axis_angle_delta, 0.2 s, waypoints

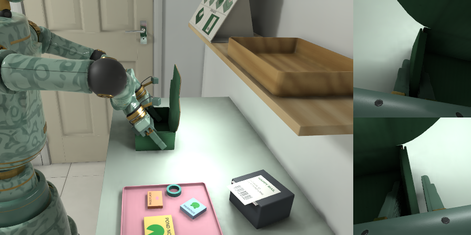R 554 -160 829, 60 -24 -77, -14 -97 20, 31. L 581 54 825, 59 -7 -80, -12 -99 0, 9. Base. Camera 374 -1041 1366, 23 87 -43, 97 -24 3

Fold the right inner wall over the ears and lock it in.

right position: 0.1 -0.5 -1.5; rotation: -0.87 -0.40 -0.29 0.8; gripper: 3.1
left position: 0.1 0.2 -0.6; rotation: 0.72 -0.61 0.34 0.6; gripper: 0.0
base: 0.0 0.0 0.0
